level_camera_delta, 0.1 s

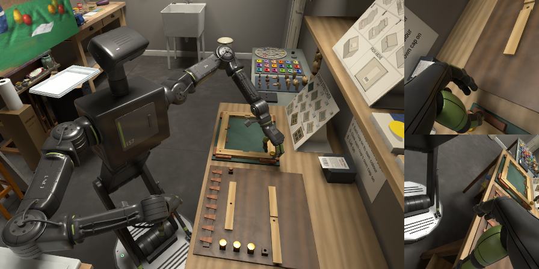R -145 771 530, 0 100 0, 11 0 99, 96, tips 15 -12 123, 21 106 124, 4 106 125, -13 107 122, -28 104 102. L 300 833 919, 0 100 -2, -66 1 75, 36, tips 14 -21 124, 23 -72 125, 6 -73 125, -10 -40 65, -22 -39 58. Base. Camera 926, -2 61 79, 100 3 0

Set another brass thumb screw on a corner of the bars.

R500500500t500500500r500500500 L475500447500529499500t500500500i500500500m500499500r500500501l500500502 B500500500
